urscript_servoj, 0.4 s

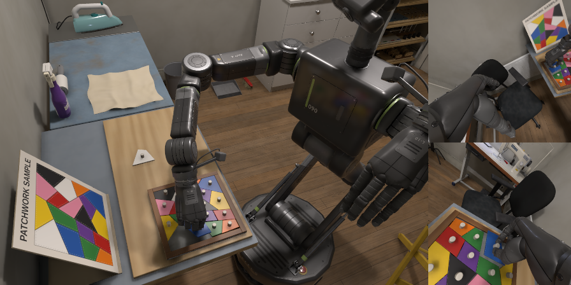R joints 91 22 -99 73 106 -46 -24, 562 1 64, 0 0 -100, 36 93 0, 1, tips 15 34 124, 16 56 126, 6 44 67, -10 41 59, -22 41 53. L joints 121 63 -68 113 92 -105 50, 390 282 396, 0 0 -100, -100 0 0, 96, tips 15 12 123, 21 -106 124, 4 -106 125, -13 -107 122, -28 -104 102. Torso joints 282. Camera 810 354 819, -45 -55 -71, -80 60 5
servoj([1.5957, 0.3768, -1.7302, 1.2776, 1.8535, -0.7957, -0.4227]) # right
rq_move(251) # right
set_thumb([0.015, 0.034, 0.124]) # right
set_index([0.016, 0.056, 0.126]) # right
set_middle([0.006, 0.044, 0.067]) # right
set_ring([-0.010, 0.041, 0.059]) # right
set_little([-0.022, 0.041, 0.053]) # right
servoj([2.1165, 1.0917, -1.1833, 1.9720, 1.6030, -1.8328, 0.8705]) # left
rq_move(0) # left
set_thumb([0.015, 0.012, 0.123]) # left
set_index([0.021, -0.106, 0.124]) # left
set_middle([0.004, -0.106, 0.125]) # left
set_ring([-0.013, -0.107, 0.122]) # left
set_little([-0.028, -0.104, 0.102]) # left
set_torso([0.282])

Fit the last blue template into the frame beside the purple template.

servoj([1.5679, 0.3672, -1.7240, 1.2604, 1.8493, -0.7851, -0.4535]) # right
rq_move(255) # right
set_thumb([0.016, 0.040, 0.123]) # right
set_index([0.017, 0.050, 0.124]) # right
set_middle([0.006, 0.044, 0.066]) # right
set_ring([-0.011, 0.041, 0.059]) # right
set_little([-0.021, 0.040, 0.054]) # right
